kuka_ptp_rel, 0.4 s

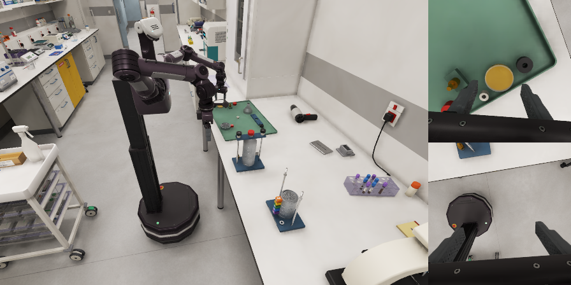R joints 15 133 -9 131 -66 37 130, 323 -377 314, 0 0 -100, 0 -100 0, 110. L joints 97 57 -125 69 -64 13 -17, 517 470 71, 0 0 -100, -85 52 0, 66. Torso joints 861. Base. Camera 249 -1265 901, 10 80 -59, 99 -13 -1

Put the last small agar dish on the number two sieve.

R: PTP_REL {A1 0.10, A2 0.00, A3 -0.07, A4 0.05, A5 -0.01, A6 -0.01, A7 -0.01}
L: PTP_REL {A1 -5.92, A2 -2.12, A3 0.38, A4 -3.31, A5 4.88, A6 0.12, A7 0.45}
